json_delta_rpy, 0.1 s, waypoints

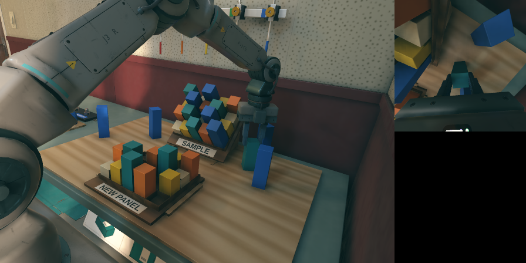R 688 -101 104, 1 0 -100, 55 -84 1, 37. Base. Camera 10 -317 408, 79 49 -38, 55 -83 7

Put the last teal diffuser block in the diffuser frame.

{"arm": {"position": {"x": -0.7, "y": 2.1, "z": 47.0}, "rotation": {"roll": 0.0, "pitch": 0.0, "yaw": 0.5}, "grip": 0.20}, "base": {"forward": 0.1, "left": 0.0, "turn_left": 0.0}}
